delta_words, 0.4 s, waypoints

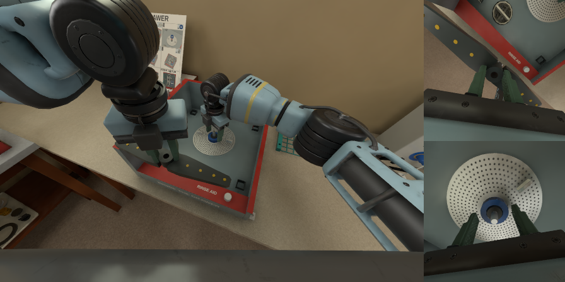R 9 433 407, -1 100 1, 63 1 -78, 62. L -98 250 173, -1 100 1, 99 1 14, 30. Base. Camera 501, 0 76 65, 100 0 0

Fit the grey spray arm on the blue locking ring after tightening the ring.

R right 47 up 67 away 6 ccw 9 close 3 L right 34 down 32 away 73 tipaway 0 close 9 B500500500
